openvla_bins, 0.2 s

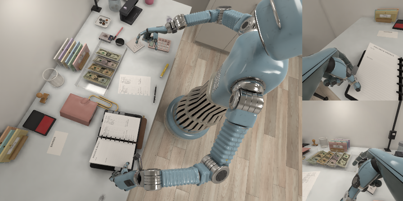R -30 -366 1001, -27 80 54, -94 -33 2, 73, tips 17 22 126, 16 155 128, 7 69 82, -10 63 72, -21 61 63. L -144 337 760, -5 -18 98, 83 -55 -6, 21, tips 17 -58 128, 16 -121 127, 6 -70 81, -9 -63 72, -20 -60 62. Camera 1700, 9 -32 -94

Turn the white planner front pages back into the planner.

128 128 128 128 128 128 173 128 128 128 128 128 128 128 128 128 128 128 128 128 128 128 132 109 113 116 118 126 47 128 128 128 128 128 129 128 128 128 128 128 128 128 128 128
